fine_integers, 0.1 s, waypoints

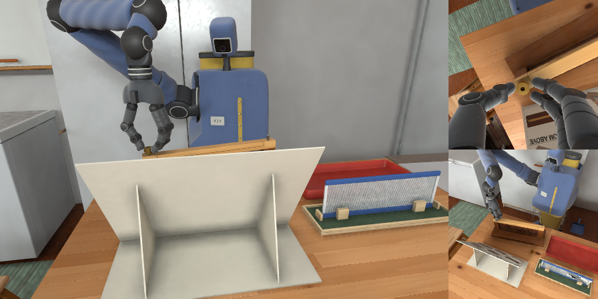R 677 -229 1045, 0 -1 -100, 24 97 -1, 30, tips 0 -27 176, 15 26 177, -15 25 178. Base. Camera 1411 -6 1283, -94 -1 -33, -1 100 -2
67695,-22933,104480,-3724,-31178,88,3005,0,-2702,17640,1517,2567,17748,-1517,2539,17777,0,0,0

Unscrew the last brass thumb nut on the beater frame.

67674,-23116,104480,-9857,-29786,71,3087,0,-2713,17637,1517,2618,17744,-1517,2526,17782,-2,1,-1
